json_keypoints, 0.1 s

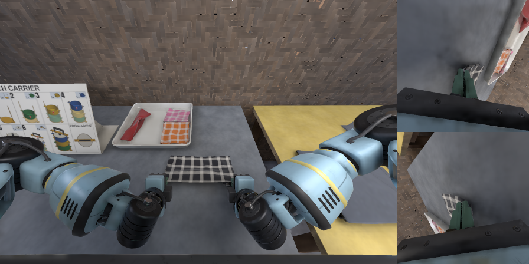R 404 -132 827, 71 0 -71, -71 1 -71, 1. L 407 126 827, 71 1 -71, 71 0 71, 2. Base. Head 0 46. Camera 197 0 1305, 70 0 -72, 0 -100 0
{"right": {"points": [319.3, -131.7, 912.2, 411.8, -131.7, 835.0, 396.7, -131.6, 819.9]}, "left": {"points": [322.2, 124.8, 911.6, 415.0, 125.8, 834.7, 399.5, 125.8, 819.2]}, "base": [0.0, 0.0, 0.000], "head": [0.001, 0.799]}

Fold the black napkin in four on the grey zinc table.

{"right": {"points": [320.3, -131.4, 913.2, 412.3, -131.7, 835.6, 398.2, -131.6, 821.4]}, "left": {"points": [322.1, 124.8, 912.5, 414.3, 125.8, 835.1, 400.2, 125.8, 820.9]}, "base": [-0.2, -0.1, 0.000]}
